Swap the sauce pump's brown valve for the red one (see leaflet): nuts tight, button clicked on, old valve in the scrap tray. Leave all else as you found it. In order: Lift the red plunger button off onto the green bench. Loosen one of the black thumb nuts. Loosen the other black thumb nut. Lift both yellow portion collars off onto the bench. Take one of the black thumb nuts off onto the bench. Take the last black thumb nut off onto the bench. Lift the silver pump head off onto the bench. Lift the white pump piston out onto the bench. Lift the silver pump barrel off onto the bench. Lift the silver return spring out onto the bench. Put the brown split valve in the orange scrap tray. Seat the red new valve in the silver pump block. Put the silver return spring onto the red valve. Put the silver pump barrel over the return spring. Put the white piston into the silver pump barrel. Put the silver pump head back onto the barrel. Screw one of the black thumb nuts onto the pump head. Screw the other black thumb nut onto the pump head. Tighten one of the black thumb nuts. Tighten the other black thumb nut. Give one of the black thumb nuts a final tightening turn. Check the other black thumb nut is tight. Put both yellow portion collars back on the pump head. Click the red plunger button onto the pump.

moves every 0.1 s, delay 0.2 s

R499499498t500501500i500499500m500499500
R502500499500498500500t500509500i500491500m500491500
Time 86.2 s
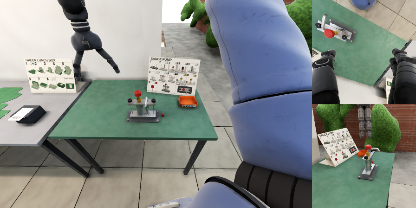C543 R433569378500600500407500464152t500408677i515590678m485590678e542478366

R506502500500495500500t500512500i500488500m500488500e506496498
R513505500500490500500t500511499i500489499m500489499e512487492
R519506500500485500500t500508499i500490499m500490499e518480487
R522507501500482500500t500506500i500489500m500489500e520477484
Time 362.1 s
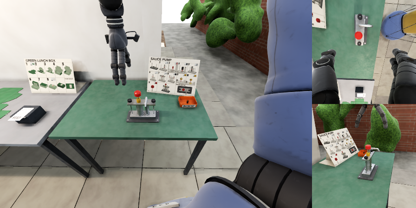C543 R467566377500600500499500400152t500407677i515591678m485591678e574462353

hold
hold
hold
hold
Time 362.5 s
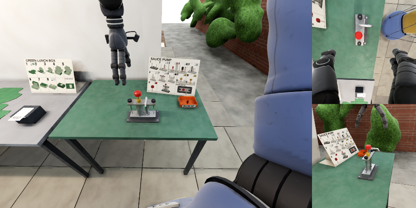C543 R467566377500600500499500400152t500407677i515591678m485591678e574462353

done
